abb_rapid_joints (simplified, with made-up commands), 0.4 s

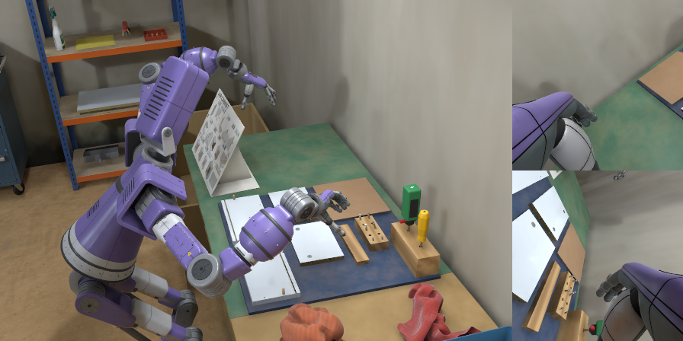R joints 82 68 -22 97 97 -62 -67, 593 -340 1043, 67 -7 -74, 28 95 16, 82, tips 15 -2 124, 21 95 125, 4 96 125, -12 96 122. L joints 23 117 29 100 106 -68 23, 503 363 1129, 0 0 -100, -100 1 0, 96, tips 15 12 123, 21 -106 124, 4 -106 125, -13 -107 122. Torso joints 337. Base. Camera 136 -1660 1999, 14 86 -49, 98 -20 -6
T_ROB_R: MoveAbsJ [82.3,68.3,-22.3,97.4,96.8,-62.4,-66.9], v10, fine, tool0;
T_ROB_R: g_MoveTo 82.2;
T_ROB_R: Set_thumb [14.9,-1.7,124.4];
T_ROB_R: Set_index [20.8,95.3,125.4];
T_ROB_R: Set_middle [3.9,95.8,125.2];
T_ROB_R: Set_ring [-12.2,96.3,121.8];
T_ROB_L: MoveAbsJ [23.3,117.2,29.4,100.0,106.3,-67.6,23.3], v10, fine, tool0;
T_ROB_L: g_MoveTo 96.0;
T_ROB_L: Set_thumb [15.0,12.0,123.1];
T_ROB_L: Set_index [21.1,-105.7,124.2];
T_ROB_L: Set_middle [4.0,-106.2,125.3];
T_ROB_L: Set_ring [-12.6,-106.9,121.5];
Set_torso [336.6];
Set_base [0.0,0.0,0.0];

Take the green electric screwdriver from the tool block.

T_ROB_R: MoveAbsJ [83.9,59.1,-27.2,97.5,76.4,-50.1,-68.9], v200, fine, tool0;
T_ROB_R: g_MoveTo 82.3;
T_ROB_R: Set_thumb [15.0,-1.9,124.6];
T_ROB_R: Set_middle [3.9,96.1,125.2];
T_ROB_R: Set_ring [-12.3,96.3,121.7];
Set_base [0.0,-0.1,0.0];
